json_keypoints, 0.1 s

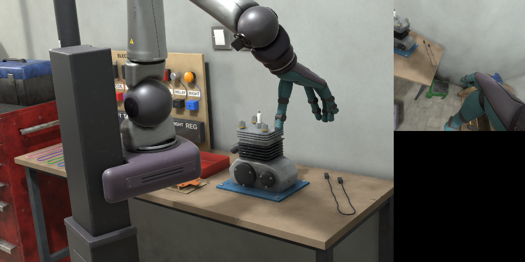R 250 -320 1151, 0 0 -100, 100 0 0, 96, tips 15 -12 123, 21 106 124, 4 106 125, -13 107 122, -28 104 102. Base. Camera -523 -1169 1451, 50 82 -26, 84 -54 -7
{"arm": {"points": [250.0, -320.1, 1271.4, 191.9, -319.9, 1151.5, 307.9, -319.9, 1151.4], "thumb": [14.9, -12.0, 123.1], "index": [21.1, 105.6, 124.2], "middle": [3.9, 106.3, 125.3], "ring": [-12.5, 106.7, 121.6], "little": [-28.2, 104.3, 102.2]}, "base": [0.0, 0.0, 0.000]}

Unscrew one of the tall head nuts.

{"arm": {"points": [249.9, -319.9, 1239.1, 191.9, -319.8, 1119.1, 307.9, -319.9, 1119.1]}, "base": [-0.1, 0.1, 0.000]}
